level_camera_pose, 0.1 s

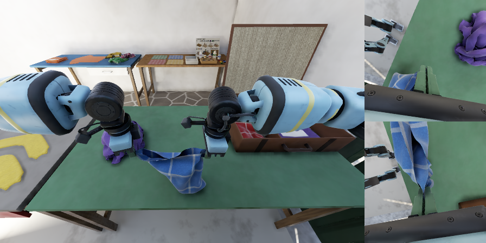R 90 370 246, -4 100 2, -1 -3 100, 2. L -172 357 244, 0 100 2, -29 -2 96, 2. Base. Head 0 41. Camera 1377, 0 66 75, 100 0 0
R522592311496600502499497600002 L457589311500600502471498596002 B500500500 E500500

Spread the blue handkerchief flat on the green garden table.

R524603315497600501499499600001 L459599314500600501476499597004
